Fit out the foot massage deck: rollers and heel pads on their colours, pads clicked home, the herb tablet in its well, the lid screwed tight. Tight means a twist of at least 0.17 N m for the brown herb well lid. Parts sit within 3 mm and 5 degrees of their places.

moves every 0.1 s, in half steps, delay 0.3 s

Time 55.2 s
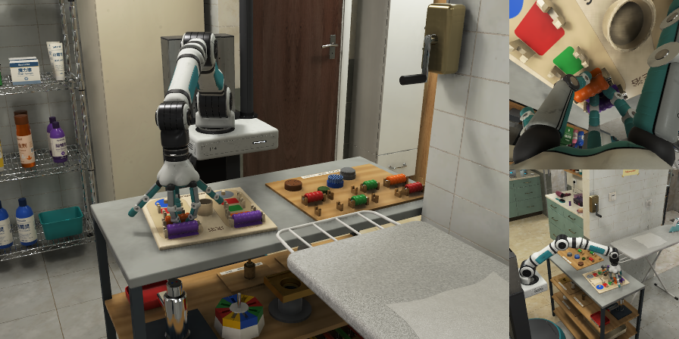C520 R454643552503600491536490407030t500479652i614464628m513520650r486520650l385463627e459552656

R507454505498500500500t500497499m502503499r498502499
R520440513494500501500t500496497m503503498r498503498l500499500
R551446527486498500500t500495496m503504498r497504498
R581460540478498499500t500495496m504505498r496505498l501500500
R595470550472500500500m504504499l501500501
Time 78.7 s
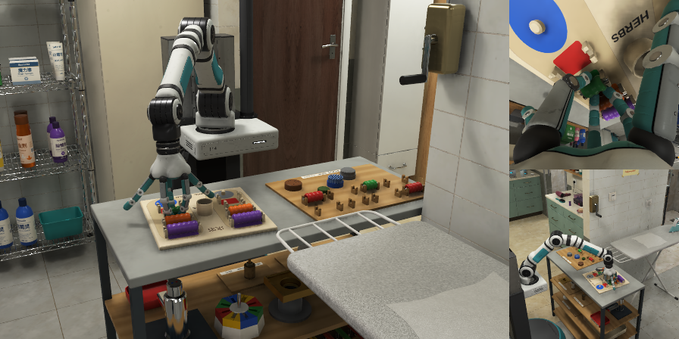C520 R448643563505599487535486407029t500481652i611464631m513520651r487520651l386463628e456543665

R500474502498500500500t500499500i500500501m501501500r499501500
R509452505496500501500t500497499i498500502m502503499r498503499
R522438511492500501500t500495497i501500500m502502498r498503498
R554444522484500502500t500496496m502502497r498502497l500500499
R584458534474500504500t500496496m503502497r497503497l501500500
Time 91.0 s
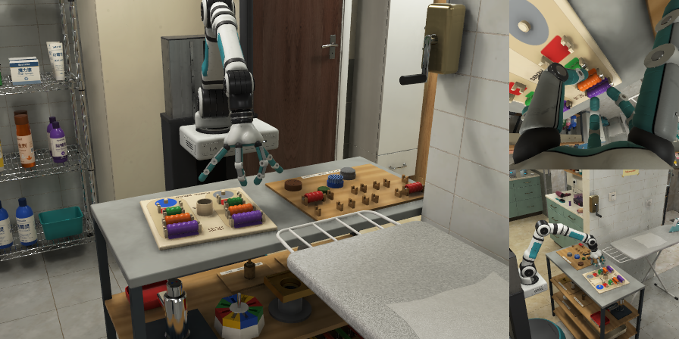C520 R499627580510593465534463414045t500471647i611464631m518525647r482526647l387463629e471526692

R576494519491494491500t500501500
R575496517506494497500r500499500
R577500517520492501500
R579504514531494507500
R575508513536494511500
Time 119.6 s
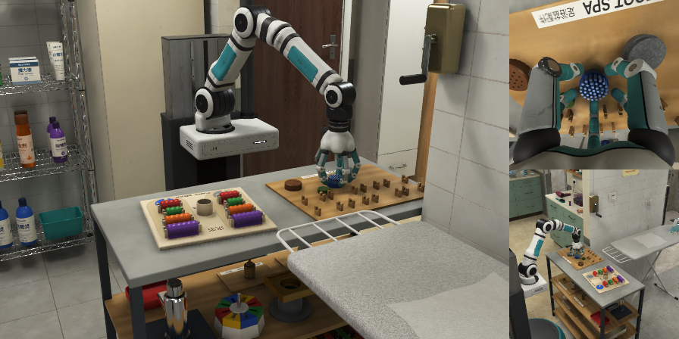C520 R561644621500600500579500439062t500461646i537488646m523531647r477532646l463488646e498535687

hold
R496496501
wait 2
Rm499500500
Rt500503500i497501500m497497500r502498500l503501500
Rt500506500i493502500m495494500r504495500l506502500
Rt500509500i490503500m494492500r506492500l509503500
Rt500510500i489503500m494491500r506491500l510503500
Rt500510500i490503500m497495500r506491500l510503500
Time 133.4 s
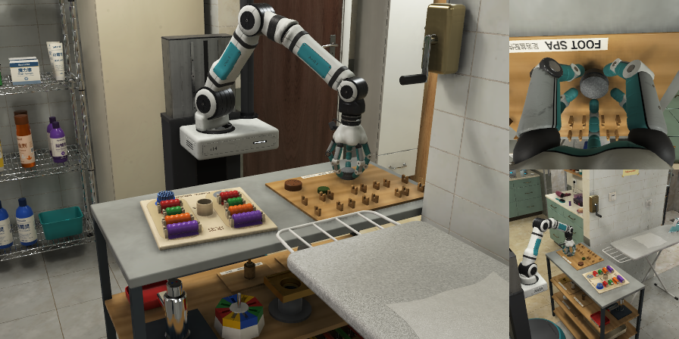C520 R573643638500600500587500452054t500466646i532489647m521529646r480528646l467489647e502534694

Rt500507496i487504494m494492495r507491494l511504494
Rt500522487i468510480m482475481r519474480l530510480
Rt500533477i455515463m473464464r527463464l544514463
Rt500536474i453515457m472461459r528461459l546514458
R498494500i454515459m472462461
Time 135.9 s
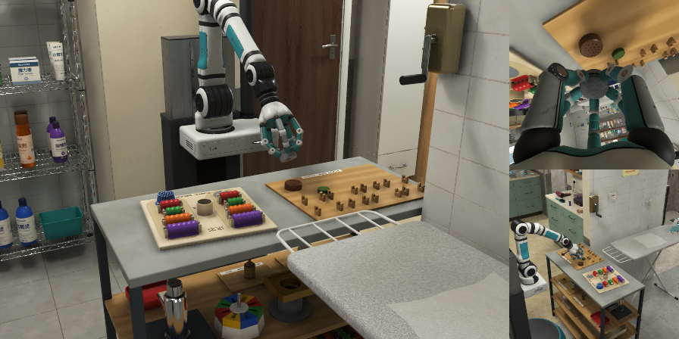C520 R519621617527581448554443438038t500473645i525492646m516522645r484522646l474492646e462519727

R416502466532518513500
R416506464534518511500
R416510464534518511500
R422514467534518509500
R431516472533516507500
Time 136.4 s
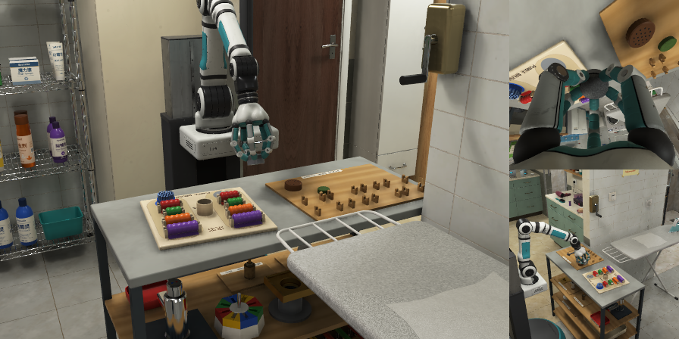C520 R496622608509595469547469417038t500473645i525492646m516522645r484522646l474492646e466520714

R448518479527512506500
R470518488519508503500
R487512496510504502500
hold
R498500502
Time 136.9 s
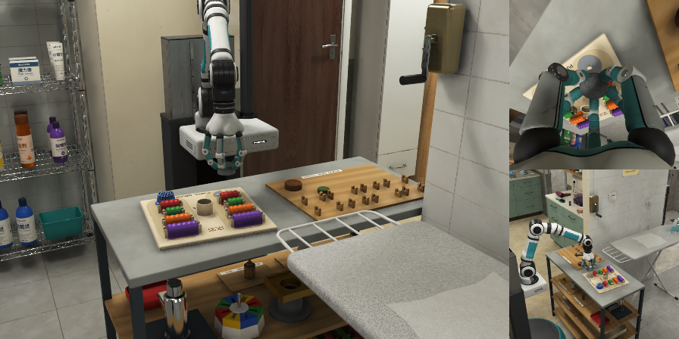C520 R479626602501600495537495407038t500473645i525492646m516522645r484522646l474492646e467523698

hold
hold
hold
Ri454515460l547511458
R500498502
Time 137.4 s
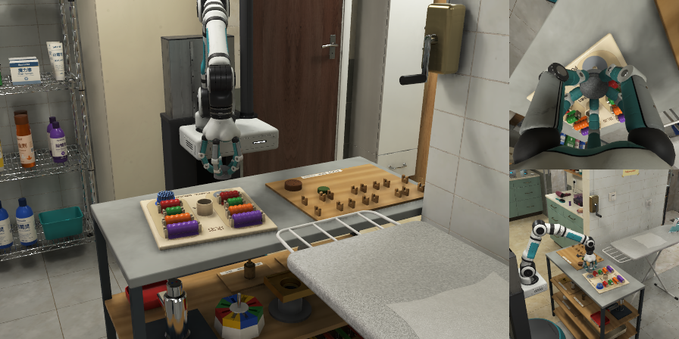C520 R477628601500600500535500406038t500473645i525492646m516522645r484522646l474492646e467525694

hold
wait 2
R500522502
R500546502500502498500
R500550500
R500540500
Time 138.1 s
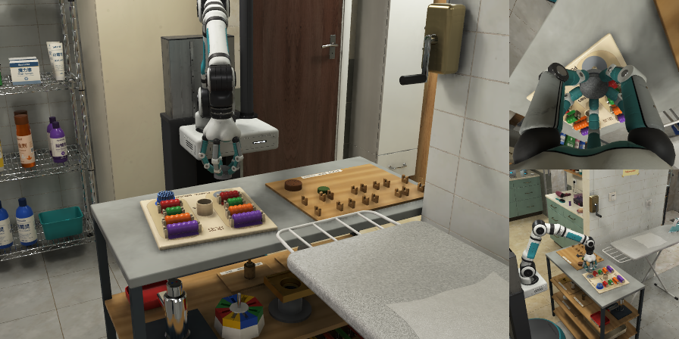C520 R478629601500600500535500406038t500473645i525492646m515522645r484522646l474492646e467525693

R498530502
R498524502
R498522502
R500526502m474461460r528461460l547512458
R500526502
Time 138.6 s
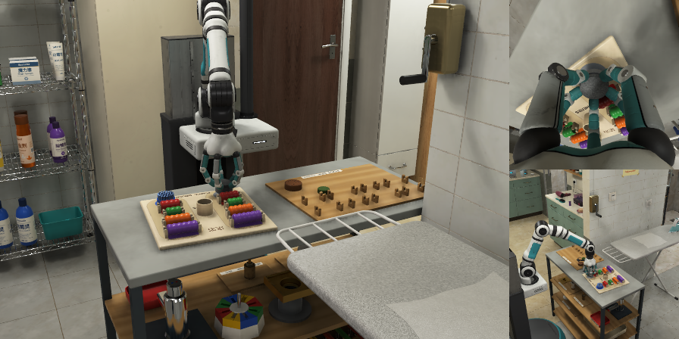C520 R478640601501600500534500406038t500473645i525492646m515522645r484522646l474491646e468526689

R500538502i453515458m473462460l546516459
R500542502
R500546502
R500548502
R500546502
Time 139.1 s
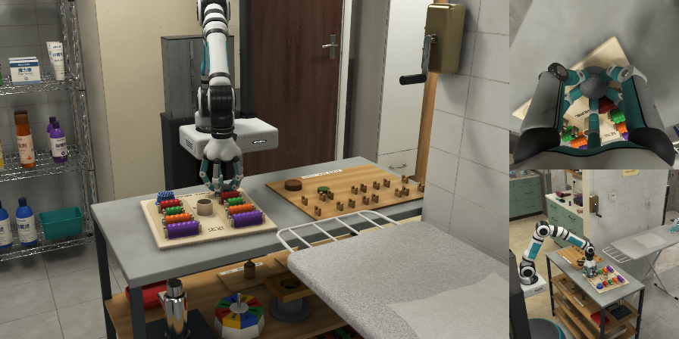C520 R478642601500600499534499406038t500474645i525493645m515522645r483522645l474491645e468527687

R500530502
R500514502
R500500502
R500490502
hold
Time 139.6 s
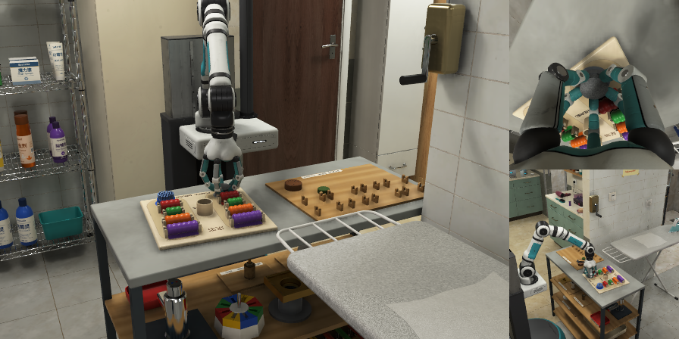C520 R478642601500600499534499406038t500474645i525493645m515522645r483522646l474492645e468527687

R500488502
hold
R498490502
hold
Rt500527483i462512472m478468473r524468472l538512472
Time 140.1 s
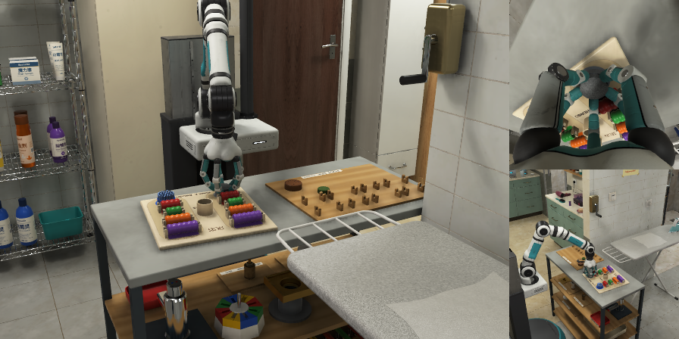C520 R478642601500600500534500406038t500474645i525493645m515523645r483522646l474492645e468527689

R500498502t500510495i485505493m491487493r509487493l515505493
R500502502t500499500i500500501m500500501r500500501l500500501
Ri501500500m500501500l499500500
Rm500500499r500500499
R498496502t500500499i500500499m500500499r500500499l501500499
R498486502t500498499i502499499m501501499r499502499l499499499
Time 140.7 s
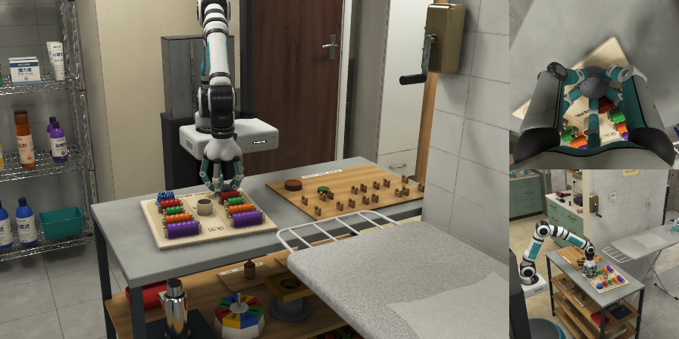C520 R478642601500600500534500406042t500471646i526492647m516524647r482523647l472491647e468527688

R498470502i502499499m502502499
R500458502498498500500t500498500l499499499
R512452502492494499500i503499500m502501500l498500500
R529452506484490498500t500498501i503499501m502501501r500501500l498500501
R546460507477484497500i502499501r500502500
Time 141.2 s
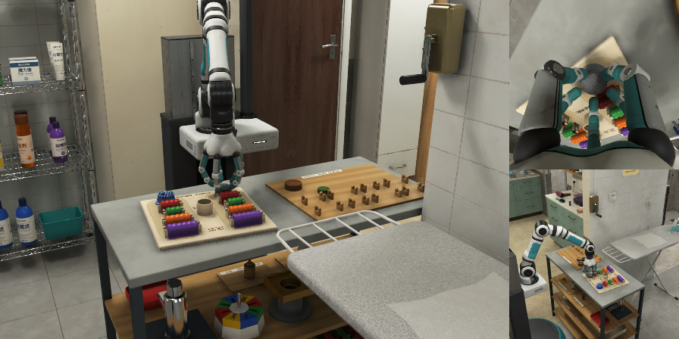C520 R478637602500600499535499406047t500469645i529491645m517526645r481525646l470490645e467526691

R556470508473480496500t500498501l499499501
R560478509471476496500i501499501
R562484509471476496500
R562488509471476494500
R562490509471476494500
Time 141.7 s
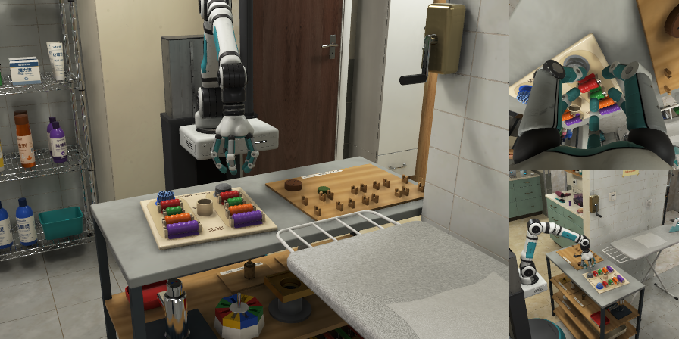C520 R489628602504598481546482413050t500467646i532490646m519527646r481527646l468490647e468522702

R562492507477476495500
R564492507484476498500
R563494505492476501500
R563496505496476503500
R563498505499476504500
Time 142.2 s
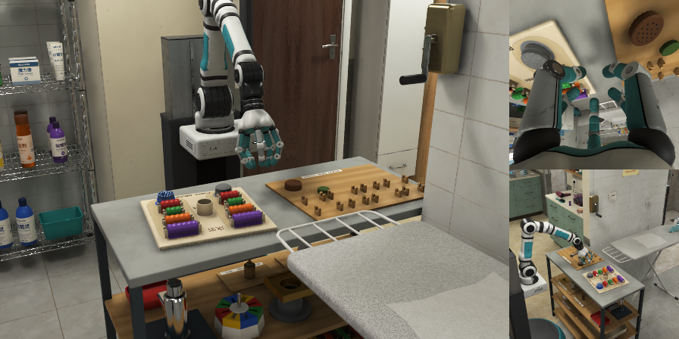C520 R508625604514590460565461435051t500467646i532490647m519527646r480527646l468489647e468520713

R563500505501476504500
R563500505507476507500
R563502505514476512500
R565502502519476515500
R565504502523476517500
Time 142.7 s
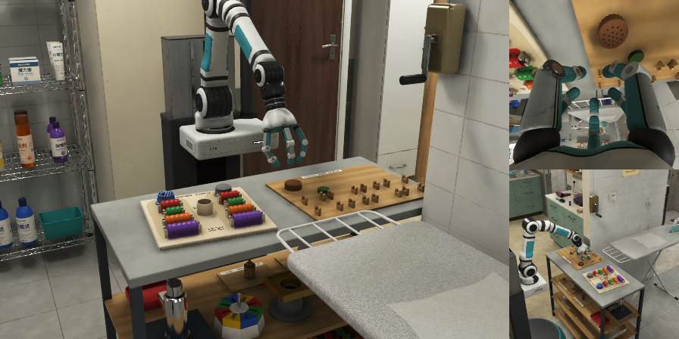C520 R526625605518591464579464451051t500467646i532490647m519527646r480527646l468489647e472521708

R565508502525476516500
R563512503523476517500
R555516502523476517500
R543520502522480515500
R524518500516486512500
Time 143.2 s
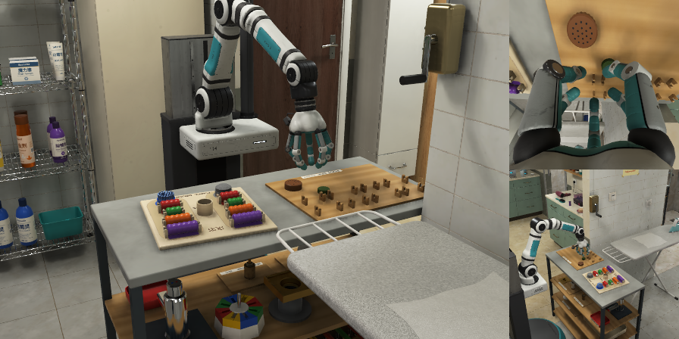C520 R542626606510598484592485463051t500467646i532490647m519527646r480527646l468489647e482526696

R510514500509492507500
R502506502504496501500
hold
hold
hold
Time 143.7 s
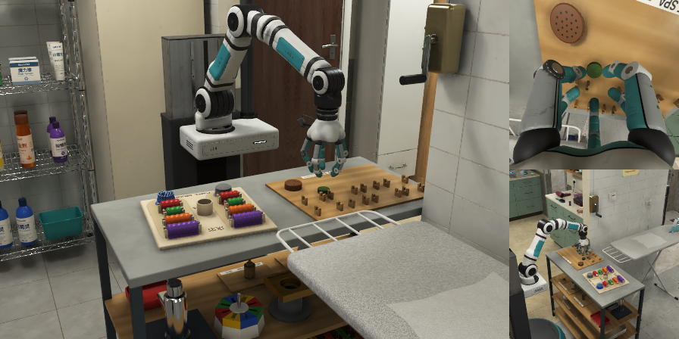C520 R550631606500600500597500476051t500467646i532490647m519527646r480527646l468489647e493535684

hold
R496498501
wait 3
R496524503t500502501i497501500m499498501r501498501l503501500
R496552503t500502499i495501498m498497499r501498499l504502498
R496558501t500506498i490503496m495493497r505493497l509503497
R498546500500500500500t500500501i499500500m500499500r499500500l499500500
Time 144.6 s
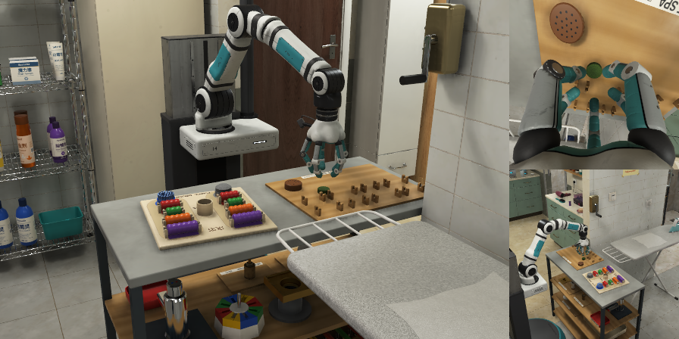C520 R550633606500600500597499476050t500467646i532490647m519527646r481527646l469490647e493535684

R498532502t500502500i498501500m499498500r502498500l502501500
R498518502t500499501i504499502m502503502r498502502l497499502
Rm501502501r500501501
R498500500r499501501
Rt500499500
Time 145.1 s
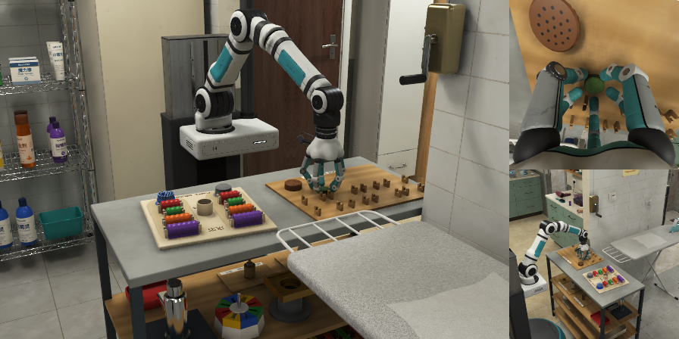C520 R550645607500600500597500476043t500470646i527491646m517523646r483524646l473491646e496538681

hold
Rt500502500i498500500m499499500r501499500l502501500
Rt500506500i495501500m497496500r503496500l505502500
Rt500509500i492503500m495493500r505493500l509503500
Ri490503500m494492500r506491500l505501500
Rt500505500i495502500m497496500r503495500l506502500
Rt500501500i498501499m499498499r502498499l503501499
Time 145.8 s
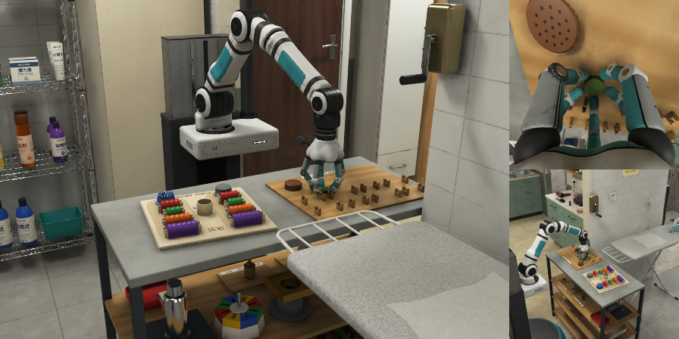C520 R550645606500600500597500476036t500475647i525492647m515521647r484522647l475492647e496538681

R496500501t500505497i494502496m496494496r505495496l508503496
Rt500508496i489504494m493490494r507491494l512504494
Rt500508496r507490494
R498490500t500506498i491503496m494492496r505492496l509503496
R498478500t500506497r505493496
R498458500
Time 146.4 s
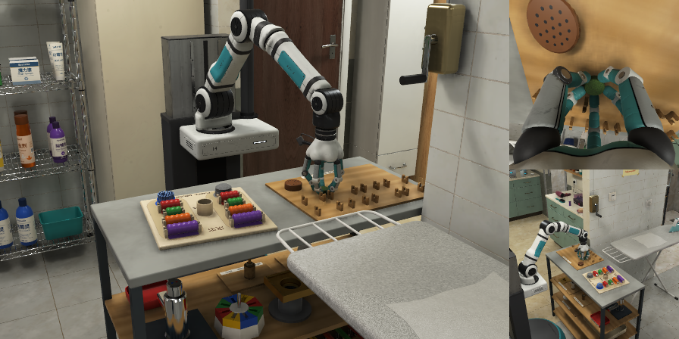C520 R550645606500600500597500476030t500477646i522493647m514519647r486519647l478493647e496538681

R492444501498500498500
R473436492487500492500
R451440483478500485500
R432450476471498484500
R423462473469498484500
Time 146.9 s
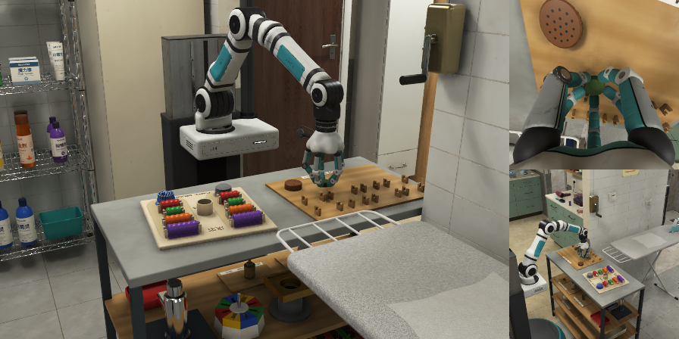C520 R549636606501600498597498476030t500477646i522493647m514519647r486519647l478493647e491533685

R419472470466498487500
R416478468464498487500
R417484470464498491500
R417488470463500493500
R416490468465502497500t500507497i490503495m494491495r506492495l510503495
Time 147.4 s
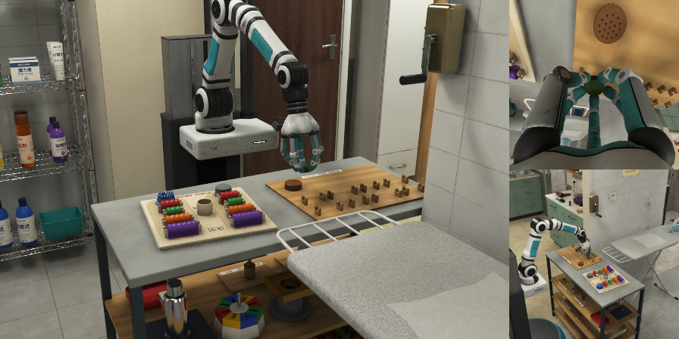C520 R531625598515594470596478481030t500477646i522493647m514519647r486519647l478493647e476523700

R416492468472502502500i489504494m493490494r507491494l511503494
R418494466487500508500i490503495m494491495r506492495l510503495
R418496466502500512500i489504494m493490494r506491495l511503494
R418496464519502515500t500509496i488504494m492490494r507490495l512504494
R417498462529502518500
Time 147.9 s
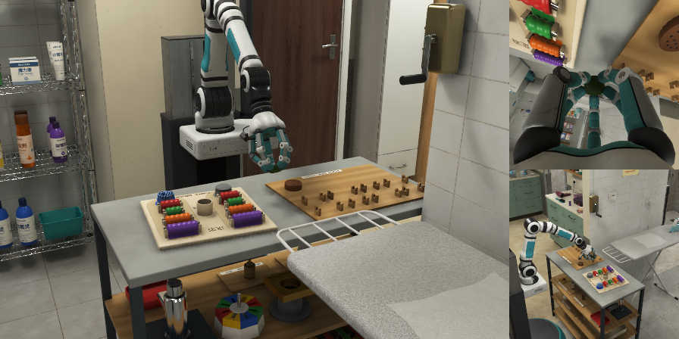C520 R509623589518581445595471489030t500477646i522493646m514519647r486519646l479493647e469521707

R417500462533500517500
R417502462535500515500
R419506462536498511500
R422510463536498509500
R428516468535498507500
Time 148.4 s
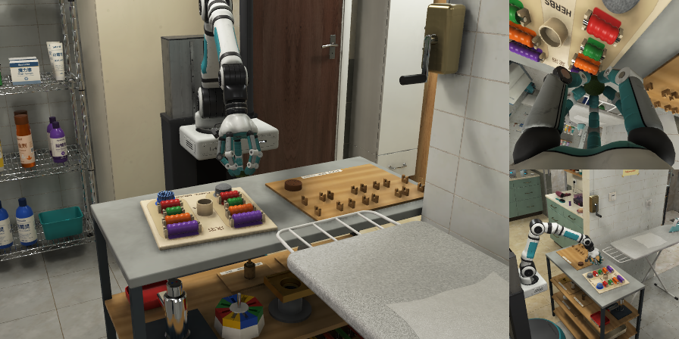C520 R489623580507592460598486485030t500478646i522493646m513519646r486519647l479493646e468524696

R440520475533498505500
R461520484525500502500t500506497i492502496m495492496r505493496l508503496
R480516491516500502500
hold
R498502502
